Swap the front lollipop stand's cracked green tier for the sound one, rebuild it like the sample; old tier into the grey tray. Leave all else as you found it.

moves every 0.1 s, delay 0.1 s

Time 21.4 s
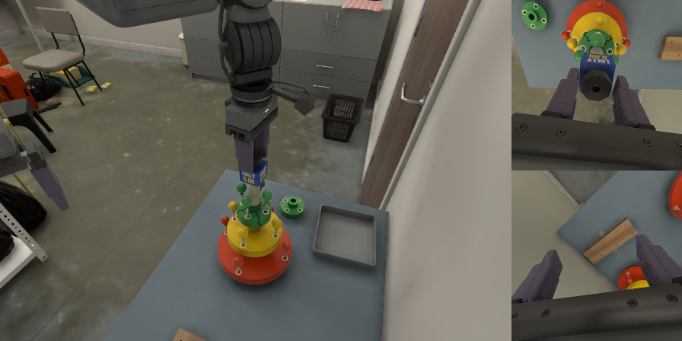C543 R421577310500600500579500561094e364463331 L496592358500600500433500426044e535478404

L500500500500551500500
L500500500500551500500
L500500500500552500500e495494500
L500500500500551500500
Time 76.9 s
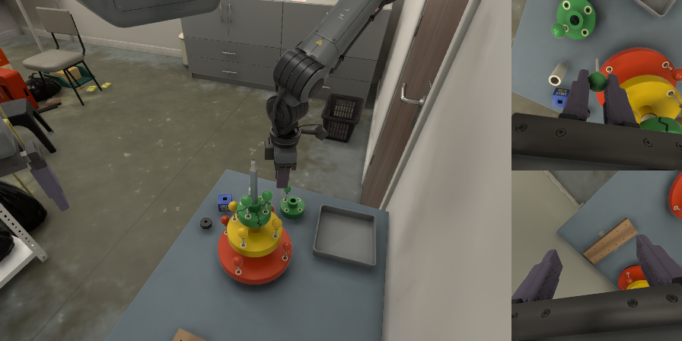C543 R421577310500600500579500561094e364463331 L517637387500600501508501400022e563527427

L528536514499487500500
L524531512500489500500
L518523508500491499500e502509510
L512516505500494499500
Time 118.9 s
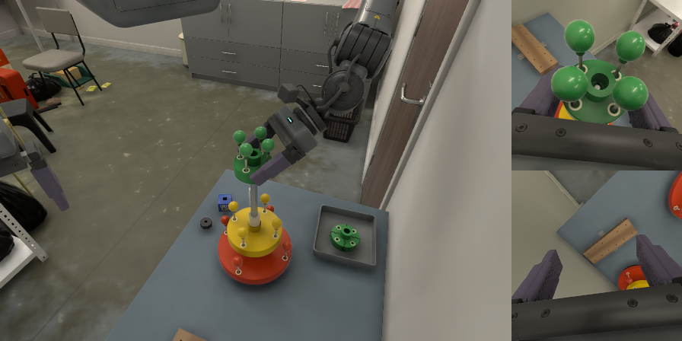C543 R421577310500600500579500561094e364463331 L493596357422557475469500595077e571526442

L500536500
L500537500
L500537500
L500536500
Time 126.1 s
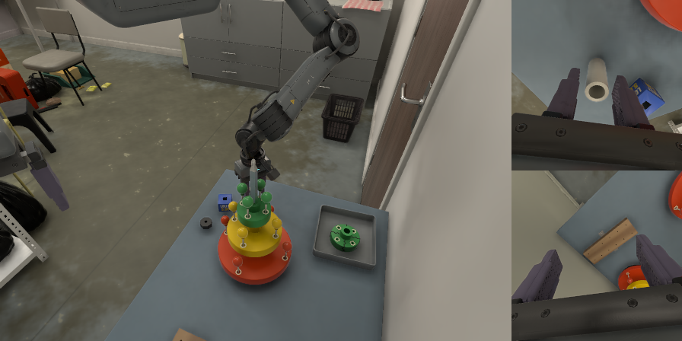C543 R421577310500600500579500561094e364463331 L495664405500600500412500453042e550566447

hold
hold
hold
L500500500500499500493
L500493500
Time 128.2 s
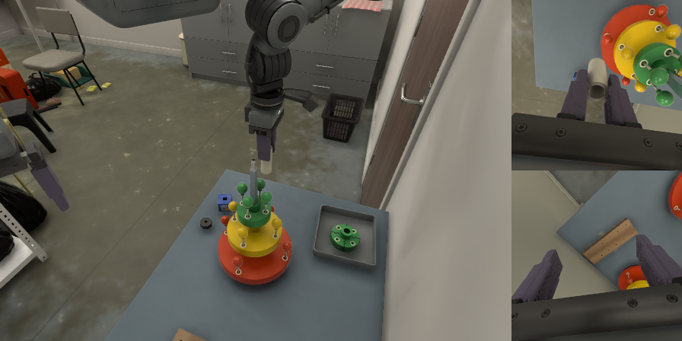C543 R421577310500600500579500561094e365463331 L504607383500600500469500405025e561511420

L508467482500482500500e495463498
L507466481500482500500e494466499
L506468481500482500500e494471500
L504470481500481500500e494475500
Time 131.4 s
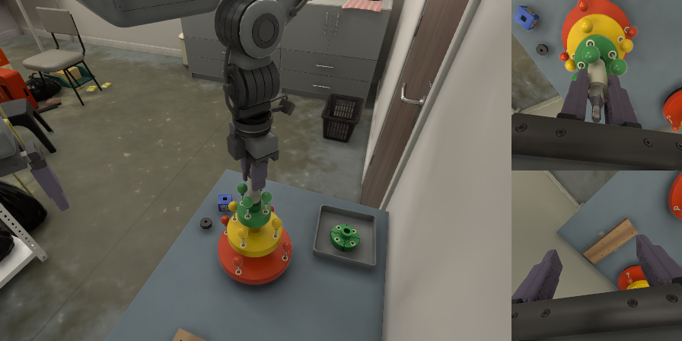C543 R421577310500600500579500561094e364463331 L496607358500600500554500416024e541499402

hold
L500501500
hold
hold
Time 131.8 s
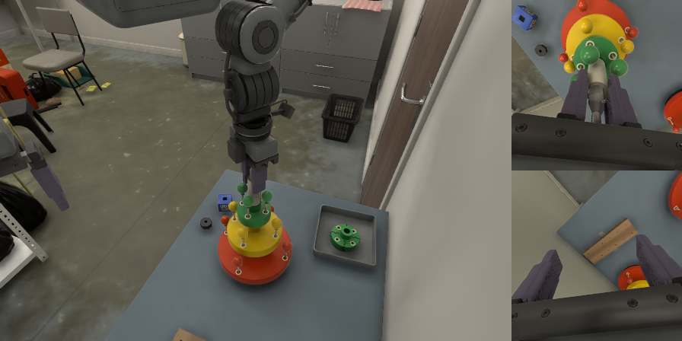C543 R421577310500600500579500561094e364463331 L496608358500600500554500416024e541500402

hold
L500500500500500500532
hold
hold
hold
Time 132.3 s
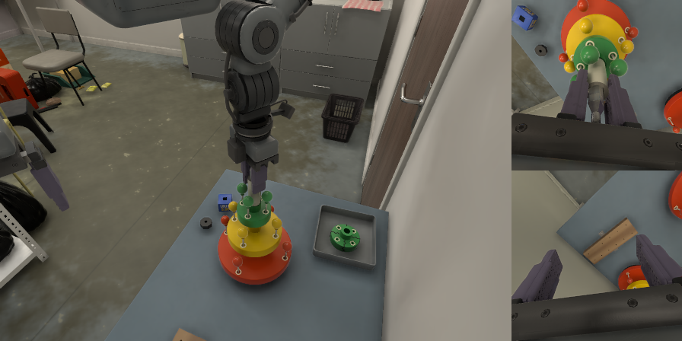C543 R421577310500600500579500561094e364463331 L496608358500600500554500416028e541500402

hold
hold
L500498500
L500487500
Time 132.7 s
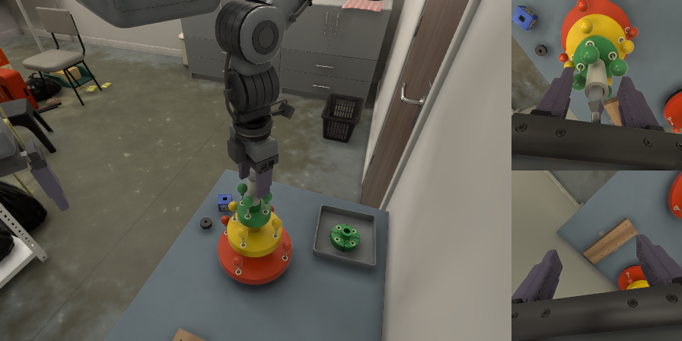C543 R421577310500600500579500561094e364463331 L496608358500600500554500416056e541500402

L500474500
L500461500
L500455501
L498462505500501500500e504474509
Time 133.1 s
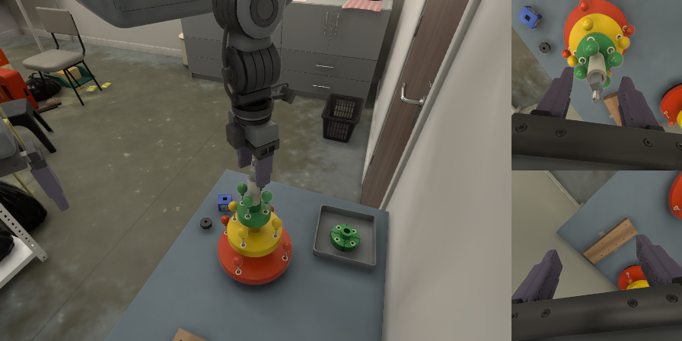C543 R421577310500600500579500561094e364463331 L496595358500600500554500416056e543491405

L494475511500502500500e503481507
L488494522500504500500e504493505
L483510532500506500500e504504502
L480521538501507500500e502511498
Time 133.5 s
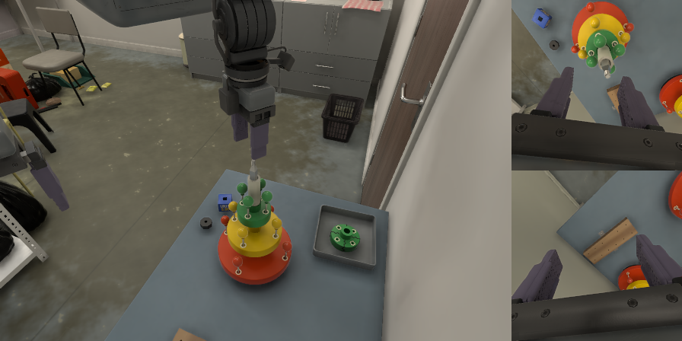C543 R421577310500600500579500561094e364463331 L494587363500600500551499414056e544486407

L479527539501507500500e499517494
L481533537500508500500e497522492
L483538533500509500500e493525490
L485543528500509501500e492529490
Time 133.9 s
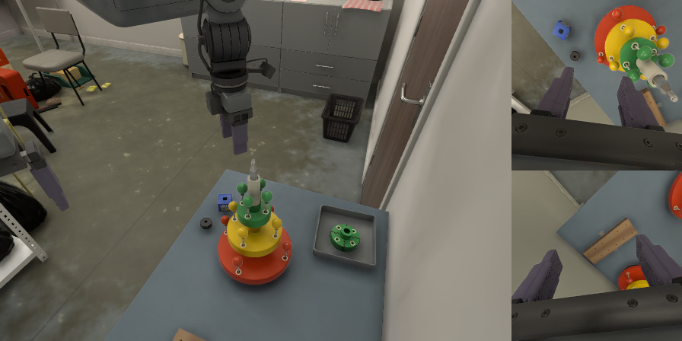C543 R421577310500600500579500561094e364463331 L485598380501600500541500409056e544493405

L487546523500508501500
L491548519500507500500
L492550516500508500500
L493551514500508500500e487537495
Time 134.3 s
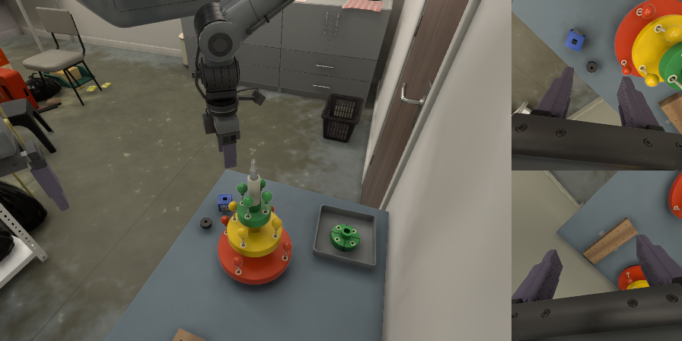C543 R421577310500600500579500561094e364463331 L479618390500600500529500404056e540508400

L493552513500507500500e487537497
L493551513500507500500e495549507
L493550514500508500500e502560519
L494549514499508500500e503561526
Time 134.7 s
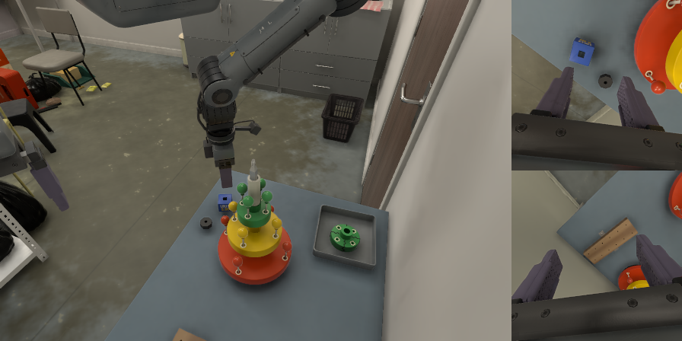C543 R421577310500600500579500561094e364463331 L476641396500600500517500402056e535527400

L494545512499507500500e501554528
L495535510500505500500e499541524
L497524506500503500500e499526518
L499512502e500513510
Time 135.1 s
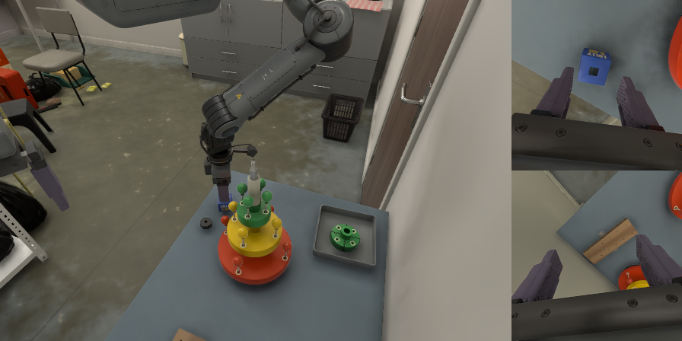C543 R421577310500600500579500561094e364463331 L473661402500600500507500400056e535550411

L500503501
hold
hold
L500510499
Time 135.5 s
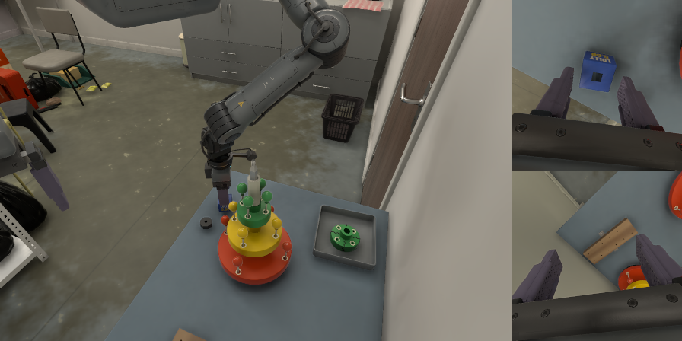C543 R421577310500600500579500561094e364463331 L473664403500600500506500400056e535554414

L500520499e495513508
L499519500e496516511
L500514501e498512510
L501507500e499506505
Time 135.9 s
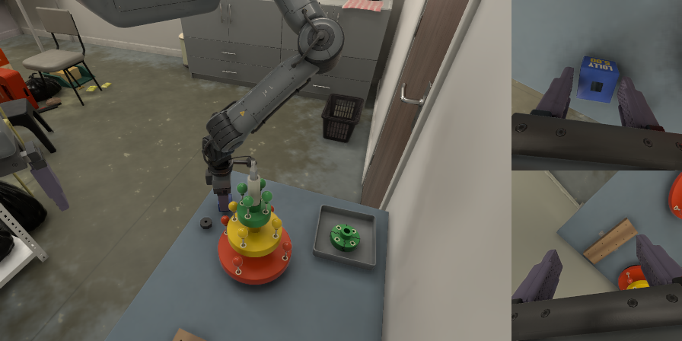C543 R421577310500600500579500561094e364463331 L473671402500600500506500400056e534558417

hold
L500500500
L500500500
L500500500500500500478
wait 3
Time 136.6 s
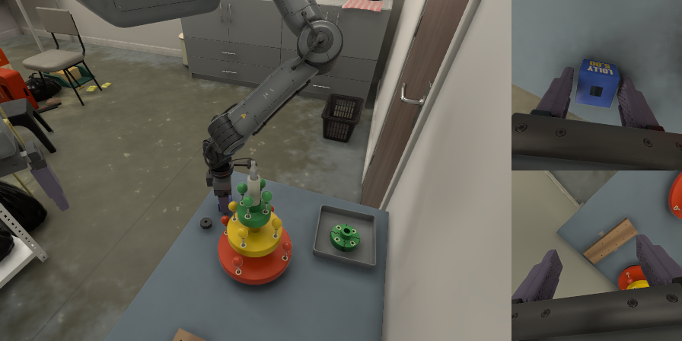C543 R421577310500600500579500561094e364463331 L473672402500600500506500400056e533560418

hold
hold
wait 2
L500498500
L500487500
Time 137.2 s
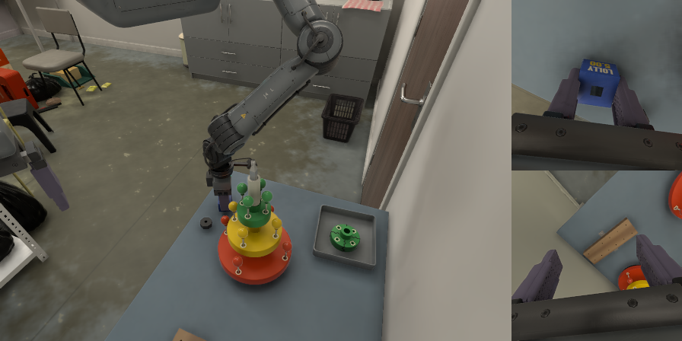C543 R421577310500600500579500561094e364463331 L473672402500600500506500400041e533560418

L500474499500499500500
L502462495500496500500
L504454492500492500500
L507450489500488500500e514476492
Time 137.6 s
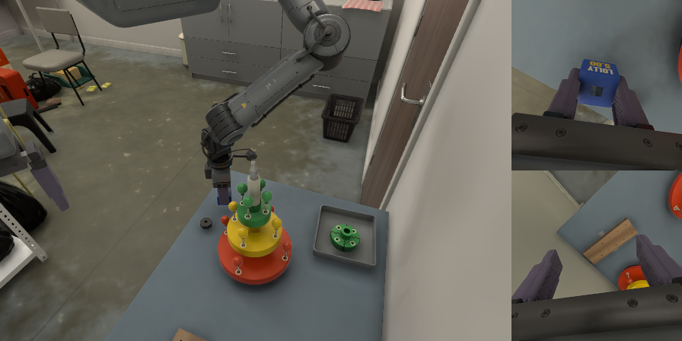C543 R421577310500600500579500561094e364463331 L473661402500600500508500400041e537556417

L507449487501486500500
L507448485501486500500e509468486
L507448485500486500500e507454479
L507448485500485500500e504442476
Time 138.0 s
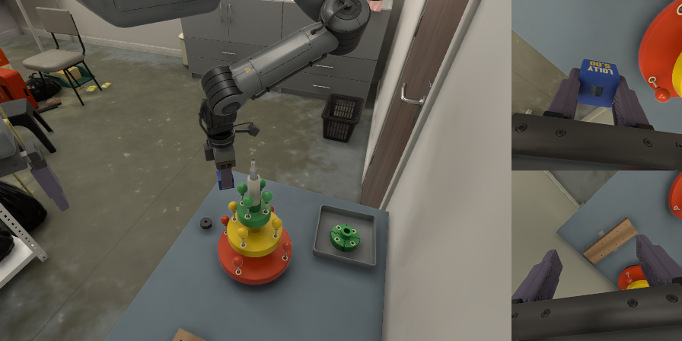C543 R421577310500600500579500561094e364463331 L476639396500600500528500404041e543544413

L507449486501485500500e501437479
L507449486501486500500e501438486
L507448486501486500500e502440493
Re500501500 L508448486500485500500e503446499
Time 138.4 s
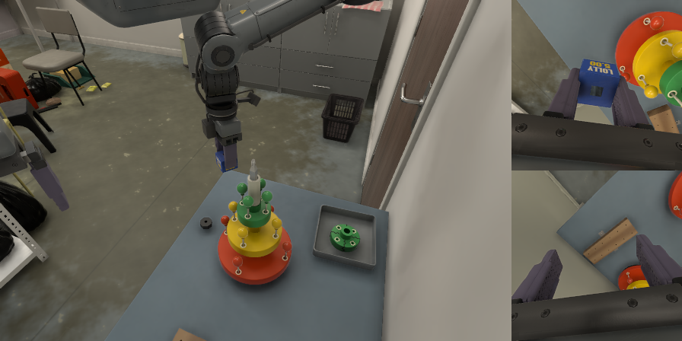C543 R421577310500600500579500561094e364463331 L480613389500600500551500414041e545510404

L508449486500485500500e501448504
L510452482500485500500e502451508
L512456475500484500500e499454509
L516466467500482500500e499467508
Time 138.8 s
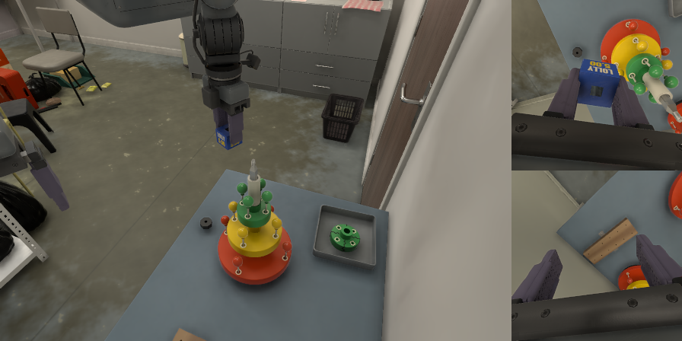C543 R421577310500600500579500561094e364463331 L483593383500600500567500426041e546494406

L520478461500482500500e500484505
L521491459500485500500e499498500
L520500462500487500500e496504496
L515504471500490500500e496505495
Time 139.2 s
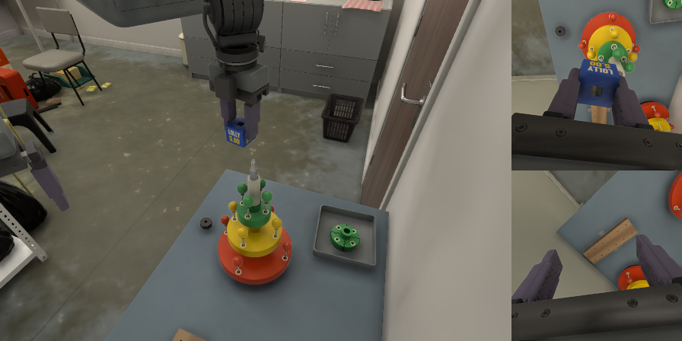C543 R421577310500600500579500561094e364463331 L491583367500600500584500445041e545485408

L510504481500494500500
L505503491
hold
L500500500
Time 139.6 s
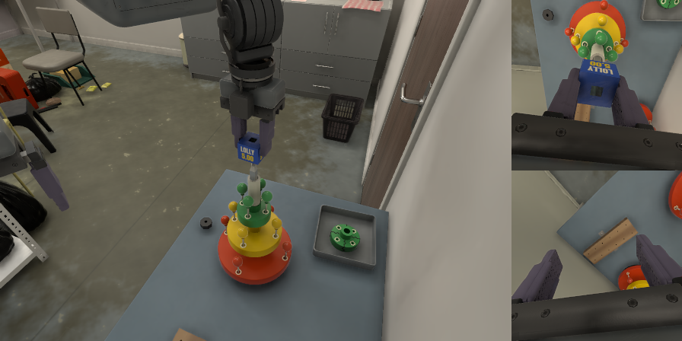C543 R421577310500600500579500561094e364463331 L496584358500600501589500455041e544487406

hold
L500501500
L500506500
L500512500
L500514500
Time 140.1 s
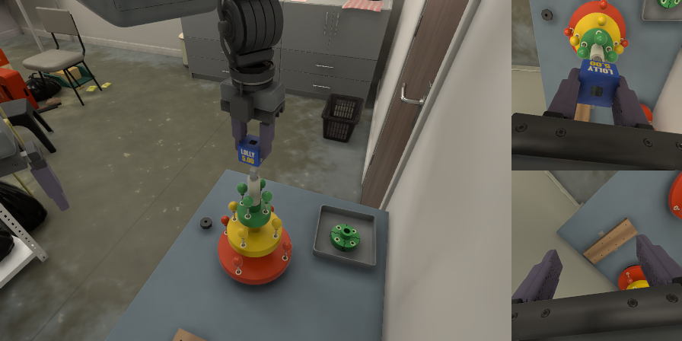C543 R421577310500600500579500561094e364463331 L496586358500600500589500454041e544487406

L500514501
L500513500
L500514500
L500514500
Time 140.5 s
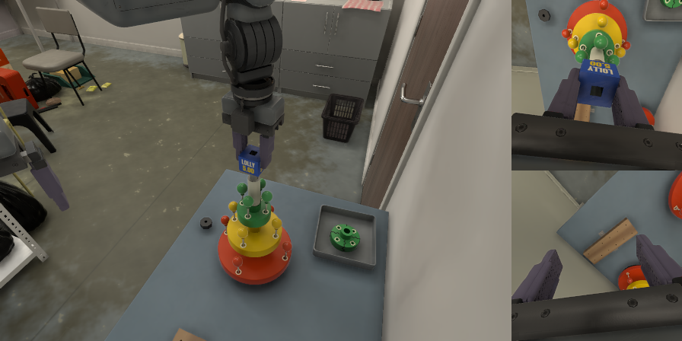C543 R421577310500600500579500561094e364463331 L496592358500600500589500454041e544491405

L500513500
L500511500
L500509500
L500505500
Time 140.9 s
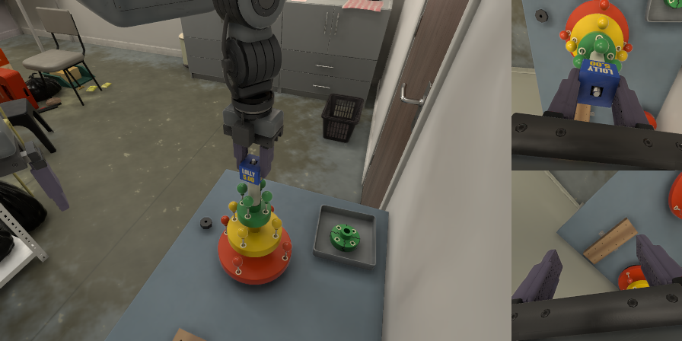C543 R421577310500600500579500561094e364463331 L496598358500600500589500454041e543495404

hold
hold
L500500500500500500512
hold
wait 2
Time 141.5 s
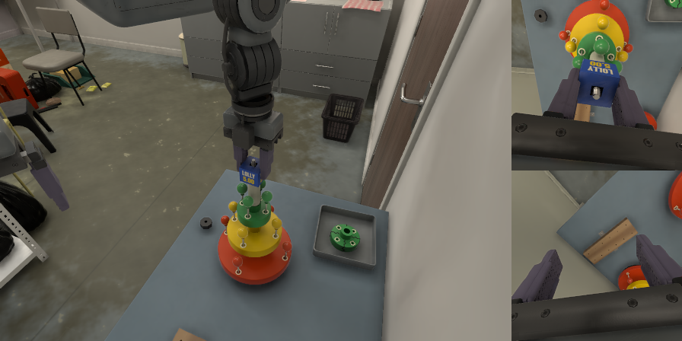C543 R421577310500600500579500561094e364463331 L496599358500600500589500454045e543496404

L500498500
L500487500e500489502
L500475500e500481504
L497471502
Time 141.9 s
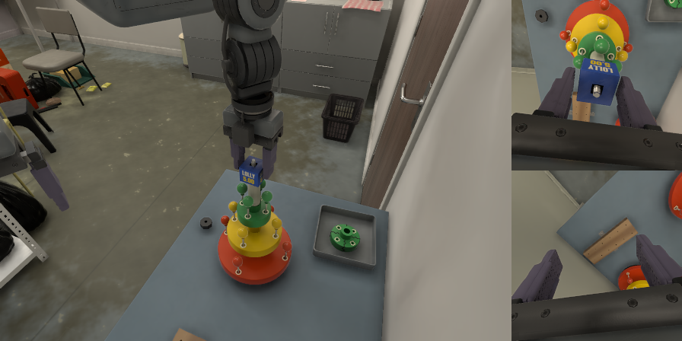C543 R421577310500600500579500561094e364463331 L496595358500600500589500454053e543492405

L492475505500501500500
L483490512500502500500
L474507518500504500500
L468522523500505500500
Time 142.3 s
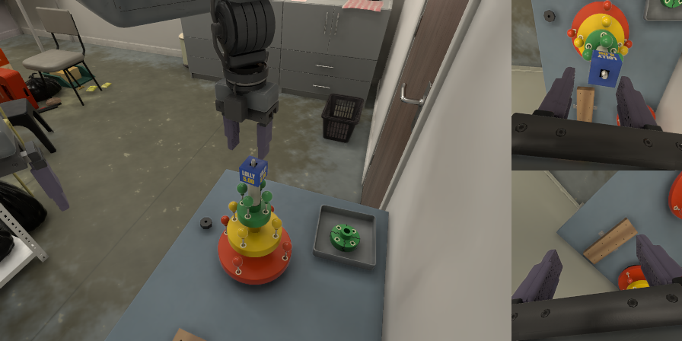C543 R421577310500600500579500561094e364463331 L491587362500600500588500452053e542489404

L466530524500505500500e485517486
L468537522500506500500
L472541520500506500500
L477545517500506500500
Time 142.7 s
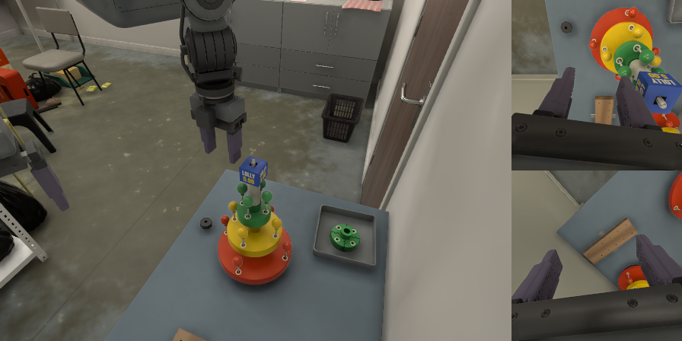C543 R421577310500600500579500561094e364463331 L478599370500600500584500446053e537496399

L482548513500506500500
L485550510500506501500e483532492
L488551508500505500500e485540496
L489552508500505500500e490550502
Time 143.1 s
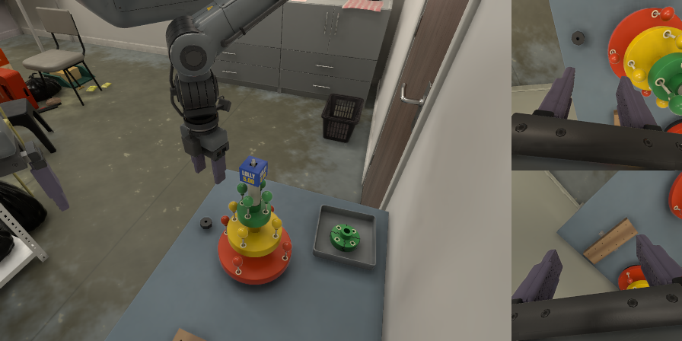C543 R421577310500600500579500561094e364463331 L469623377500600500578500438053e527516394

L489552508500506500500e493556509
L490551508499506500500e494559515
L490551508499505500500e492557519
L490551508500505500500e489551520
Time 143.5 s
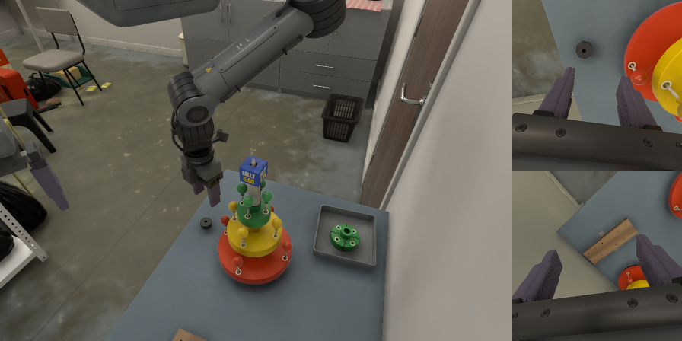C543 R421577310500600500579500561094e364463331 L465644380500600500573500432053e524535398

L490547507500505500500e487545521
L492537505499504500500e489535518
L495525504e492520511
L498512501500501500500
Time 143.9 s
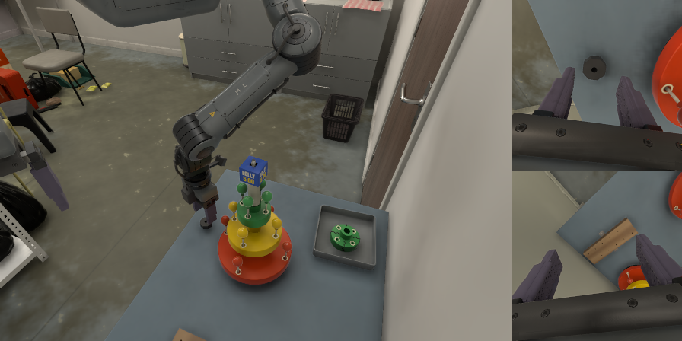C543 R421577310500600500579500561094e364463331 L460665383500600500568500427053e518557407

hold
hold
hold
hold
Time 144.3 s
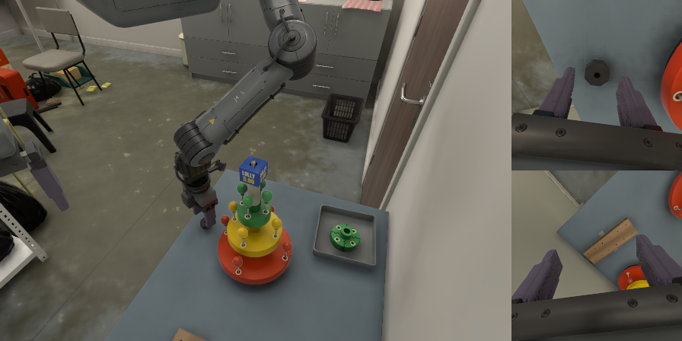C543 R421577310500600500579500561094e364463331 L460667384500600500567500426053e517557407

hold
L500505500499498500495
L501511500500496500500
L501514500500497500500e497512508
L500514500e497514511
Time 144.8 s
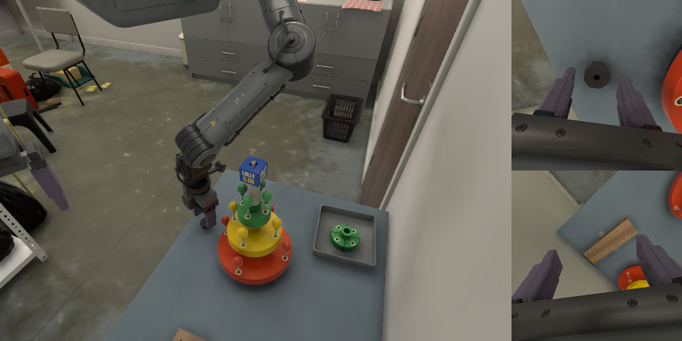C543 R421577310500600500579500561094e364463331 L460669383500600500570500428048e517558408

L500513501e496511509
L500510500
L499505499
hold
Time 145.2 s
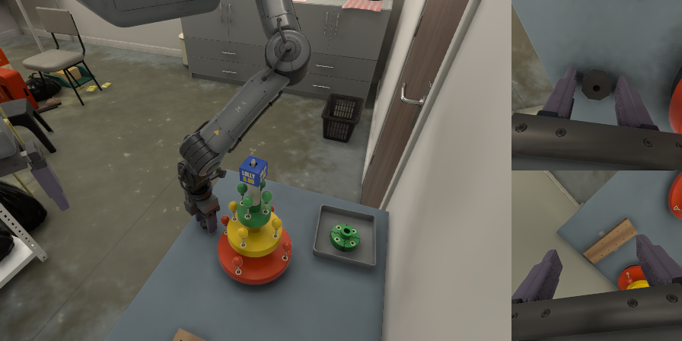C543 R421577310500600500579500561094e364463331 L460675383500600500570500429048e515563412

L500500500
hold
L500500500500500500478
L500500500
hold
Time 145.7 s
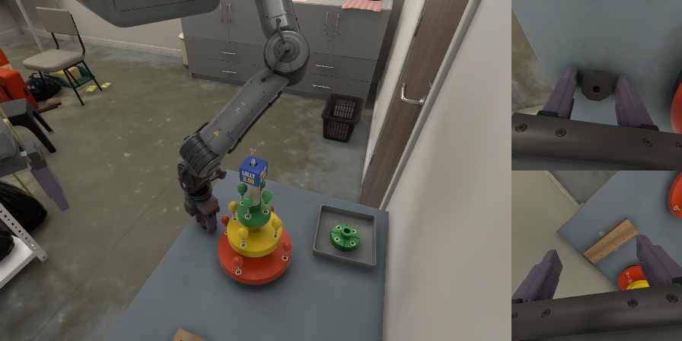C543 R421577310500600500579500561094e364463331 L460675383500600500570500429048e515563412

hold
hold
hold
L500498500500500500493
L500487500
